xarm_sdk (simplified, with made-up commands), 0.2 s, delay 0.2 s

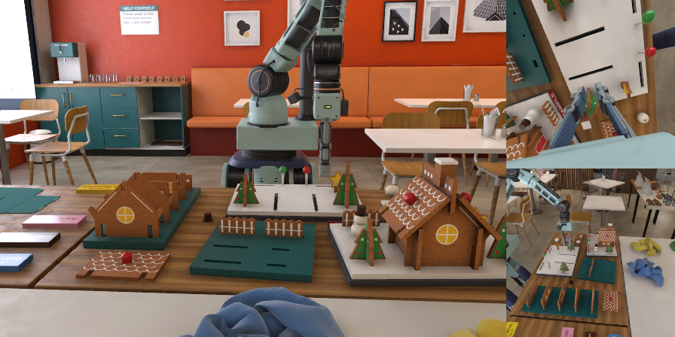R 476 148 118, 0 0 -100, -100 5 0, 25. Base. Camera 1571 31 382, -97 -5 -24, -5 100 -1
arm.set_servo_cartesian([475.9, 147.8, 118.2, -180.0, 0.0, -92.8])
arm.set_gripper_position(151)
base.move(0.0, 0.0, 0.0)

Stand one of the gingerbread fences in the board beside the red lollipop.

arm.set_servo_cartesian([565.6, 101.5, 105.7, -179.6, 0.2, -94.1])
base.move(-0.1, -0.1, 0.0)
